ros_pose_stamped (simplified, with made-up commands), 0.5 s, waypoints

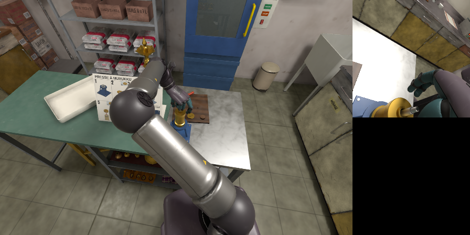R 531 70 224, -4 3 -100, -52 -85 0, 66, tips 16 6 125, 23 87 125, 6 87 126, -10 41 62, -22 40 55. Base. Head -6 52. Camera 18 148 810, 61 -7 -79, -10 -99 0
pose: {position: {x: 0.5309, y: 0.0699, z: 0.2242}, orientation: {x: -0.962, y: 0.270, z: 0.022, w: 0.008}}
gripper: {position: 0.0656}
thumb: {thumb_x: 0.0157, thumb_y: 0.0063, thumb_z: 0.1245}
index: {index_x: 0.0234, index_y: 0.0869, index_z: 0.1254}
middle: {middle_x: 0.0062, middle_y: 0.0869, middle_z: 0.1257}
ring: {ring_x: -0.0102, ring_y: 0.0406, ring_z: 0.0624}
little: {little_x: -0.0221, little_y: 0.0398, little_z: 0.0553}
base: {forward: 0.0000, left: 0.0000, turn_left: 0.000}
head: {pan: -0.105, tilt: 0.906}

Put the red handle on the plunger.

pose: {position: {x: 0.6218, y: 0.0171, z: 0.2443}, orientation: {x: -0.998, y: -0.057, z: 0.016, w: 0.016}}
gripper: {position: 0.0651}
thumb: {thumb_x: 0.0157, thumb_y: 0.0059, thumb_z: 0.1245}
index: {index_x: 0.0235, index_y: 0.0871, index_z: 0.1254}
middle: {middle_x: 0.0062, middle_y: 0.0860, middle_z: 0.1257}
ring: {ring_x: -0.0102, ring_y: 0.0407, ring_z: 0.0663}
little: {little_x: -0.0216, little_y: 0.0395, little_z: 0.0591}
base: {forward: 0.0000, left: -0.0001, turn_left: 0.000}
